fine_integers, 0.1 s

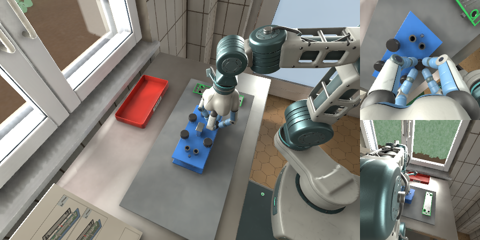R 452 -15 1027, 1 0 -100, -100 4 -1, 23, tips 0 -21 158, 21 0 158, 0 21 158, -21 0 158. Base. Camera 380 379 1570, 27 -52 -81, -89 -45 -2
45158,-1508,102739,-21734,22590,-30,2314,0,-2126,15821,2101,0,15846,0,2089,15796,-2115,0,15777,0,0,0

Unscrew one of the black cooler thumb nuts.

45158,-1504,103256,-20302,23965,-1,3073,0,-2373,15823,2440,0,15893,0,2522,15841,-2494,0,15794,13,0,-1
